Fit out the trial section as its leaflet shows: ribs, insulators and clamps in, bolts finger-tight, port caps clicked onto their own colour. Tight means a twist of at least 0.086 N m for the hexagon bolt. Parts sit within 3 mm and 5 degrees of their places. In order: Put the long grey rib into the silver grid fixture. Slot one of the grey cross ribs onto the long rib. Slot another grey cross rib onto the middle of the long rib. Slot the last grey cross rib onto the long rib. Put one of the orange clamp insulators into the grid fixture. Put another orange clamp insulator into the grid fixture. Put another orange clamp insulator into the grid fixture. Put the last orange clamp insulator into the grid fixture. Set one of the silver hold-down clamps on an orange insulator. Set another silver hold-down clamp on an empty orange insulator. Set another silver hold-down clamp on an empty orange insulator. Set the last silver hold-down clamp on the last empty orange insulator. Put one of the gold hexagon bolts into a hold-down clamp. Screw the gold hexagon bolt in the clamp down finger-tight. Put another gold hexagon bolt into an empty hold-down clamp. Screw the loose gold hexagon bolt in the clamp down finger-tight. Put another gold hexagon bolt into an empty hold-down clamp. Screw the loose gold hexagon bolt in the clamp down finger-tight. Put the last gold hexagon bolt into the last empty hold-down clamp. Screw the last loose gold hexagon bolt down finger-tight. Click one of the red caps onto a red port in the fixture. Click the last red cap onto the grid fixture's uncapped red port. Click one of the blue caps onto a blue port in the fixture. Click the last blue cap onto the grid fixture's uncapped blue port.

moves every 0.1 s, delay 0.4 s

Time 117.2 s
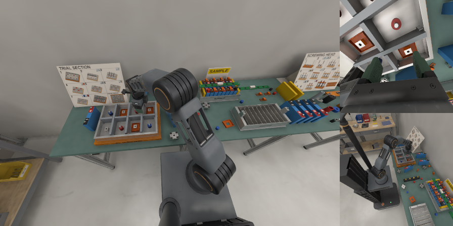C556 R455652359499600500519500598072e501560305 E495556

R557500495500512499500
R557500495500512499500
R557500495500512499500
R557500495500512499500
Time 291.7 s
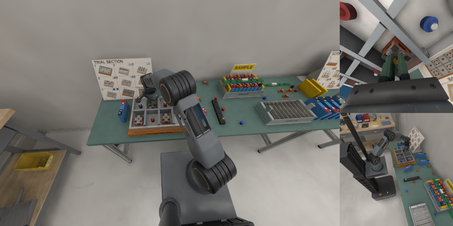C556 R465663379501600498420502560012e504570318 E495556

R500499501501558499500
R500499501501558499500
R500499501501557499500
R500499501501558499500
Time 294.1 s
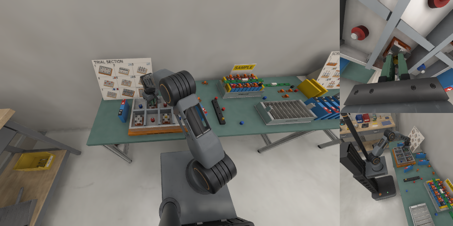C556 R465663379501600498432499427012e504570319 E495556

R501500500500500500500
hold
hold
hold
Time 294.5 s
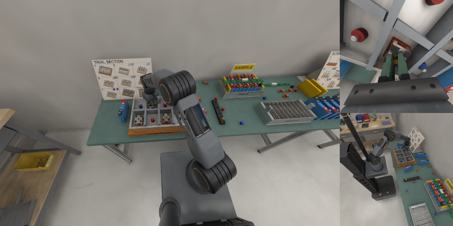C556 R465663379501600498430499429012e504570318 E495556

R500500500500500500500
hold
hold
hold
hold
R500500500500500500510
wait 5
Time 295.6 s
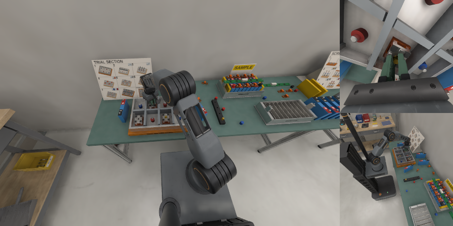C556 R465663379501600498429499429012e504570319 E495556

R501500500500496500500
R502499500500488500500
R502499501500479500500
R501499501500472500500
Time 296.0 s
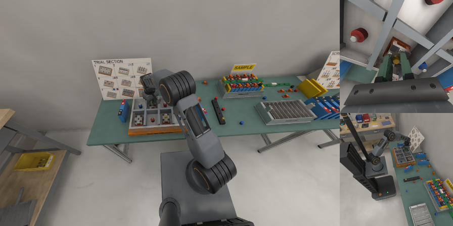C556 R465664379501600498429499429022e504570319 E495556

R500500500500463500500
R500500500499453500500
R500500500499446501500
R500500500499443501500
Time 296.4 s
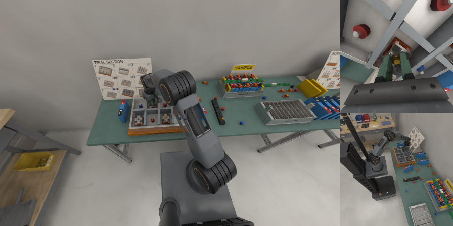C556 R465663379501600498442499419022e504570319 E495556

R500500500499443501500
R500500500499443501500
R500500500500442501500
R500500500500442501500
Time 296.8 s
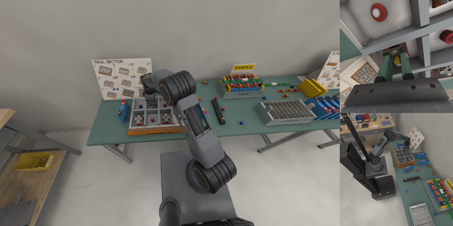C556 R465663379501600498502498400022e504570319 E495556

R500499500499443500500
R500500500499443500500
R500500500499442501500
R500500500499442501500
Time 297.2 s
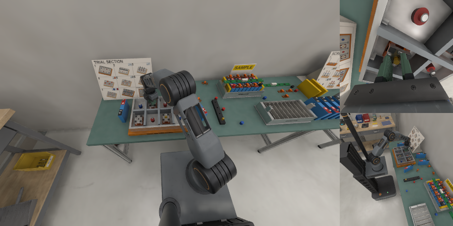C556 R465663379501600498576498435022e504570318 E495556

R500500500499443501500
R500500500500443501500
R500500500500443501500
R500500500499442501500
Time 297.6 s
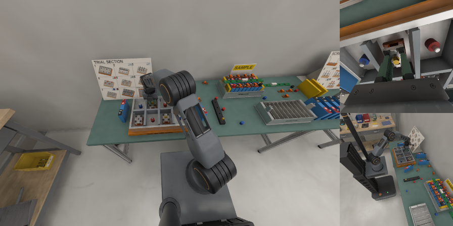C556 R465663379501600498599499513022e504570319 E495556

R500500500499442500500
R501500500500443500500
R500500500500442501500
R500500500499443501500
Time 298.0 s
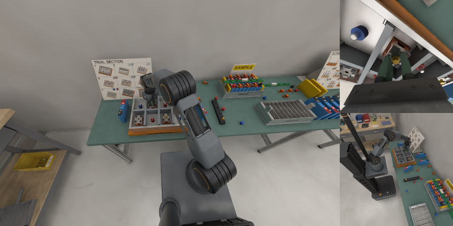C556 R465663379501600498558501582022e504570319 E495556

R500500500499443501500
R500500500499443501500
R500499500500446501500
R500500500500455500500
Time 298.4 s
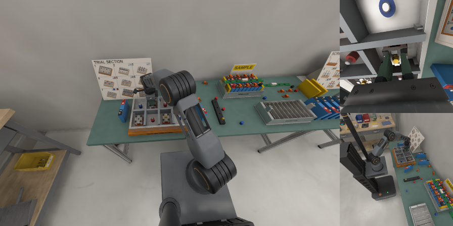C556 R465663379501600498477502597022e504570319 E495556

R500500500500469500500
R500500500500485500500
hold
hold
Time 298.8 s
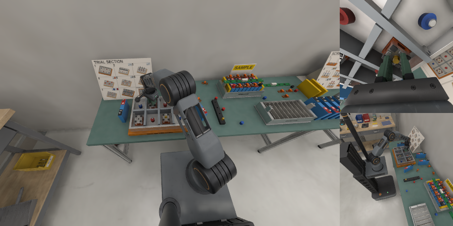C556 R465663379501600498414502551022e504570319 E495556

R500500500500501500478
hold
hold
hold
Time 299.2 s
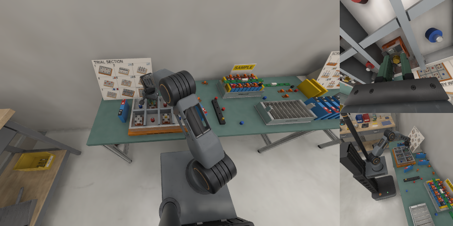C556 R465663379502600498403502524022e504570319 E495556

hold
hold
hold
hold
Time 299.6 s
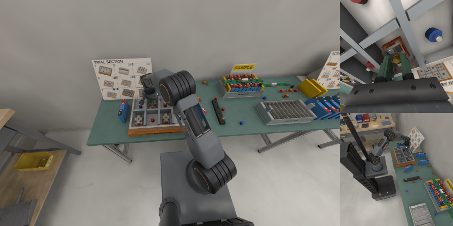C556 R465663379502600498403502525020e504570319 E495556

R501500500500508500500
R501500500500524500500
R501500500500540500500
R500500500501551499500
R500500500501555499500
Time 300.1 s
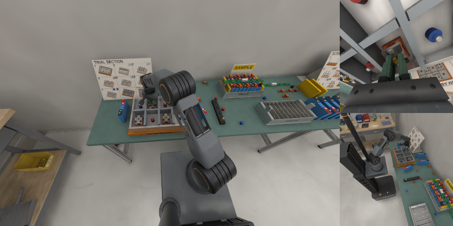C556 R465663379502600498403502525012e504570319 E495556

R500500500501557499500
R500500500501557500500
R500500500501558499500
R500500501500558499500
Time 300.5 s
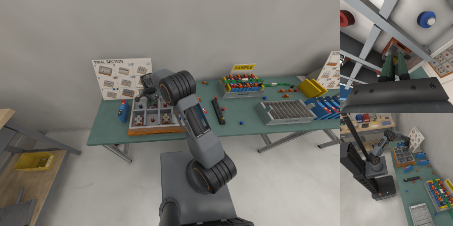C556 R465663379501600498427502569012e504570319 E495556

R500500501501558499500
R500499501501557500500
R500499502501557500500
R500499502501558499500
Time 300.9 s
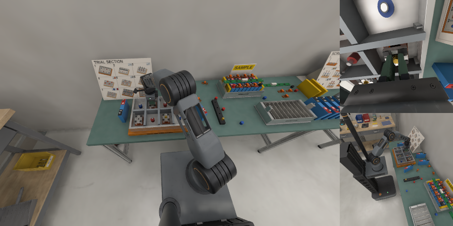C556 R465663379501600498502502600012e504570319 E495556

R500499502501558499500
R500499502501557499500
R500499502502557499500
R501499502502558499500
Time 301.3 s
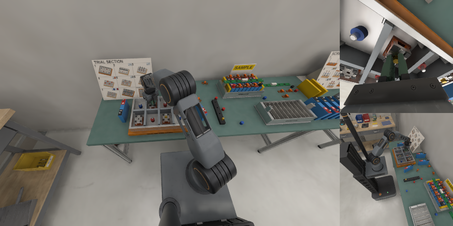C556 R465663379501600498575501566012e504570319 E495556

R501499502501558499500
R501499502501558499500
R502499502501558499500
R502499502501558499500
